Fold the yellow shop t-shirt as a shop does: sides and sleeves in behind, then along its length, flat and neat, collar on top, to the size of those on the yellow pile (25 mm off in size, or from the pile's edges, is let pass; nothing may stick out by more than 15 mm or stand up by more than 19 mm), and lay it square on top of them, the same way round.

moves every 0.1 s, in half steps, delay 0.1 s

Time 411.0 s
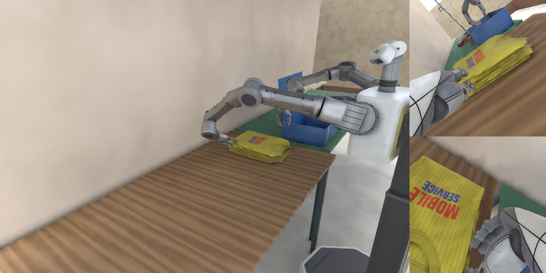C522 R629642660517596478441527576032t515526634i525575635m506575635r489576631e719560664 L528665601510599514442517421039t531395601i529345604m504334610r481343606e552562533

R507482507
R504488503
hold
hold
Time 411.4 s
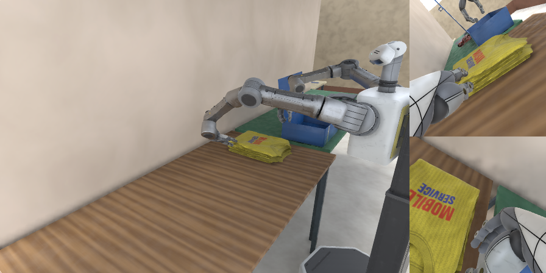C522 R630637662517596478441527576032t515526634i525575635m506575635r489576631e721558663 L528664601510599514442517421039t531395601i529345604m504334610r481343606e552562533

hold
R497504495
R491508491
R484514483
R479520481
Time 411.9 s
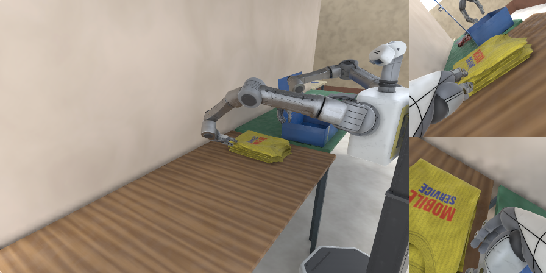C522 R630638662517596478441528576032t515526634i525575635m506575635r489576631e720559663 L528664601510599514442517421039t531395601i529345604m504334610r481343606e552562533

R475524478
R475526476
R475526476
R475526476
